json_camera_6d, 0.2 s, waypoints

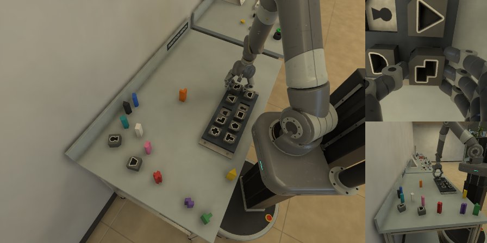R 306 -198 1133, -4 52 85, -88 -42 22, 49, tips 0 -37 175, 30 35 178, 0 35 178, -30 34 178. Base. Camera 927, 3 -52 -85
{"arm": {"position": [0.306, -0.198, 1.133], "rotation": [-0.469, 0.743, -0.477, -0.882, -0.418, 0.216], "gripper": 0.049, "thumb": [0.000, -0.037, 0.175], "index": [0.030, 0.035, 0.178], "middle": [0.000, 0.035, 0.178], "ring": [-0.030, 0.034, 0.178]}, "base": [0.000, 0.000, 0.000]}

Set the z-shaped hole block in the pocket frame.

{"arm": {"position": [0.308, -0.196, 1.137], "rotation": [-0.475, 0.743, -0.471, -0.879, -0.424, 0.218], "gripper": 0.034, "thumb": [0.000, -0.020, 0.171], "index": [0.030, 0.026, 0.176], "middle": [0.000, 0.025, 0.176], "ring": [-0.030, 0.026, 0.176]}, "base": [0.000, 0.000, 0.000]}
